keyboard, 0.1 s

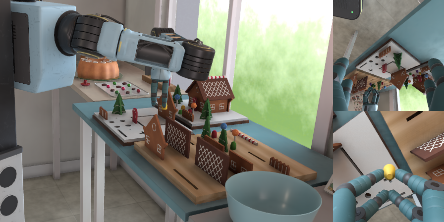R -2 393 1409, 0 100 -1, -4 0 -100, 12, tips 19 -12 131, 19 16 131, -19 6 131, -19 -5 131. L -388 296 1638, 51 85 -14, 30 -3 95, 112, tips 19 66 131, 19 -66 131, -19 -66 131, -19 66 131. Base. Camera 1352, 2 29 96, 100 -6 0

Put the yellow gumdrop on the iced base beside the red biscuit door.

R> a18 r1 w15 x12
